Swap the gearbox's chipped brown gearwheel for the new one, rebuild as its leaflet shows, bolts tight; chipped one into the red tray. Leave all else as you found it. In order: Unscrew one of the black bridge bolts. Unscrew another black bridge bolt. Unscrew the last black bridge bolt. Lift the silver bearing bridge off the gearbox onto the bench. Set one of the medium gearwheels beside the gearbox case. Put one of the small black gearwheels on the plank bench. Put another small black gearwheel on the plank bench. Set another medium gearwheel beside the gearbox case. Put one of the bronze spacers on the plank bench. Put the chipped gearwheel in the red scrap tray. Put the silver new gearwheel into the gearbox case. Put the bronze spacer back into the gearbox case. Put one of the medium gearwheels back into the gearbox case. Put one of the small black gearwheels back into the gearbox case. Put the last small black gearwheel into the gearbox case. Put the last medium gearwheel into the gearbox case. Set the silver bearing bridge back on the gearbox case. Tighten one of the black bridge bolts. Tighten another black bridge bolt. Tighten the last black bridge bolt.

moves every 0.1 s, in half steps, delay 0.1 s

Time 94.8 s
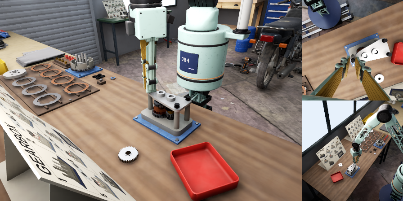C530 R498574402500600500528500404022e525387455

R500500498500542500500
R500500500500570500500
R500500500500584500500
R500500500500586500500
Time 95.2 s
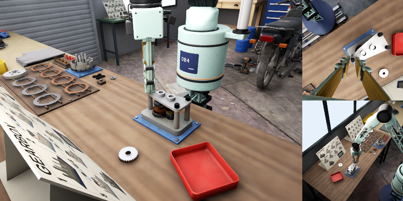C530 R498574402500600500502500400022e525387455

R500500500500586500500
R500500500500586500500
R500500500500586500500
R500500500500586500500
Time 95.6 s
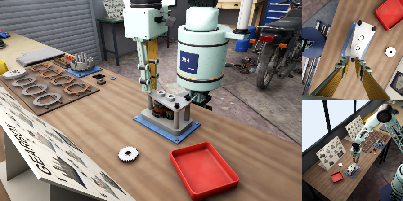C530 R498574402500600500443500418022e525387455

R500500500500586500500
R500500500500586500500
R500500500500584500500
R500500500500584500500
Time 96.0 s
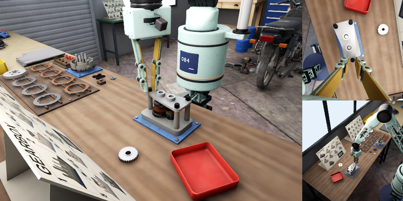C530 R498574402500600500406500466022e525387455

R500500500500586500500
R500500500500586500500
R500500500500586500500
R500500500500584500500
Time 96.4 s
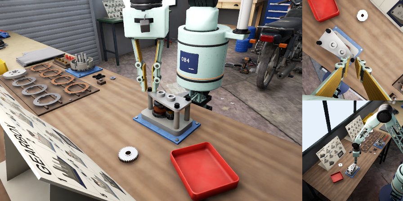C530 R498574402500600500404500527022e525387455

R500500500500586500500
R500500500500586500500
R500500500500586500500
R500500500500584500500
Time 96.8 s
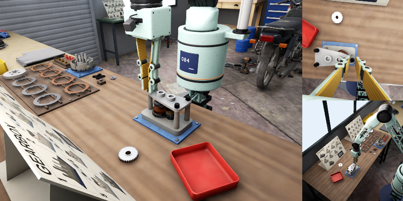C530 R498574402499600500438500578022e525387454

R500500500500584500500
R500500500500586500500
R500500500500586500500
R500500500500584500500
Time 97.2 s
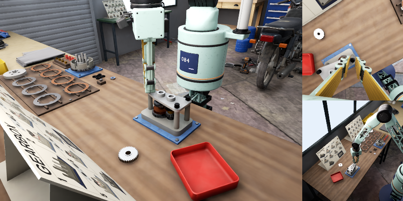C530 R498574402500600500494500600022e525387454

R500500500498584500500
R500500500498586500500
R500500500500586500500
R500500500500586500500
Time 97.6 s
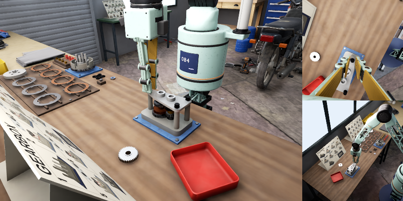C530 R498574402500600500553500585022e525387455

R500500500500586500500
R502500502500586500500
R500500500500584500500
R500502500500584500500
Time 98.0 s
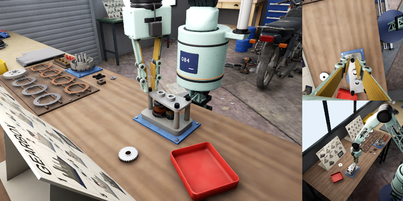C530 R498574402500600500593500538022e525387454

R500500500500586500500
R500500500500570500500
R500500500500538500500
hold
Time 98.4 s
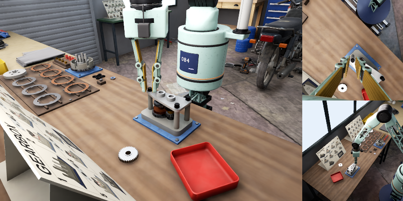C530 R498574402500600500598500481022e525387454

hold
R500500500500498500478
hold
hold
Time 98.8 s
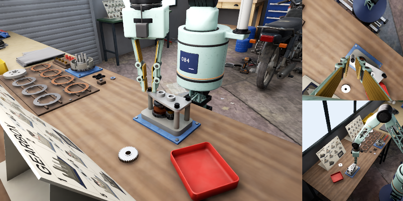C530 R498574402500600500597500476022e525387454

hold
hold
hold
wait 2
R500498500500466500500
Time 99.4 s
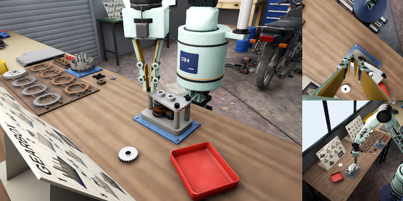C530 R498574402500600500597500476012e525387454

R500498500500432500500
R500498500500414500500
R500498500500414500500
R500498500500414500500
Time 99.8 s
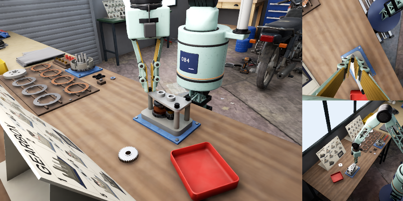C530 R498574402500600500597500523012e525387454

R500498500500416500500
R500498500500416500500
R500498500500414500500
R500498500500414500500
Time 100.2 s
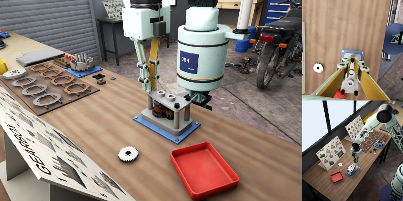C530 R498574402500600500567500575012e525387454

R500498500500414500500
R500498500500414500500
R500498500500414500500
R500498502500414500500
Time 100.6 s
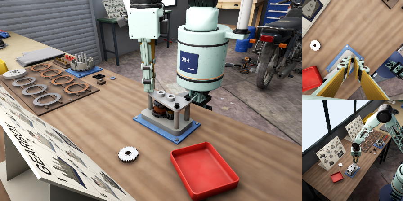C530 R498574402500600500510500599012e525387454

R500498502500416500500
R500498502502414500500
R500498502502414500500
R500498502500414500500
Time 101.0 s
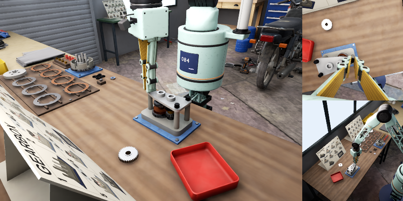C530 R498574402500600500450500587012e525387454

R500498502500416500500
R500498502500416500500
R500498502502414500500
R500498502502414500500
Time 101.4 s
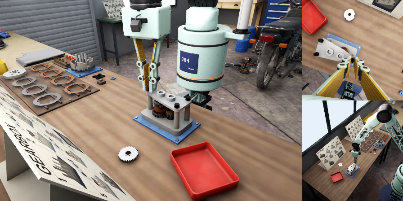C530 R498574402500600499409500542012e525387455

R500498502500414502500
R500498502500414502500
R500498502500414500500
R498500502502416500500
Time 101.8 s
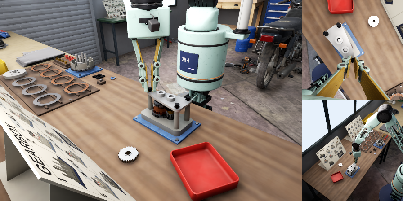C530 R498574402499600499402499482012e525387455

R498500502502414500500
R498500502500414502500
R498500502500414500500
R498500502500414500500
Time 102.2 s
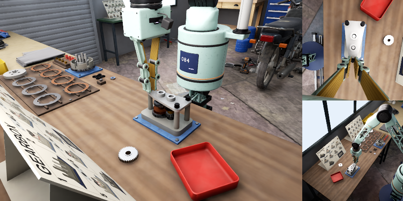C530 R498574402500600500431500428012e525387454

R498500502502414502500
R498498502500416502500
R498500502500414502500
R498500502500414498500
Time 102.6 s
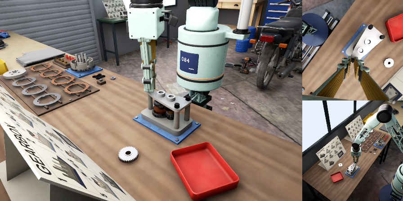C530 R498574402500600500485500401012e525387454

R498500500500426502510
R498500502500456502500
hold
R498500500
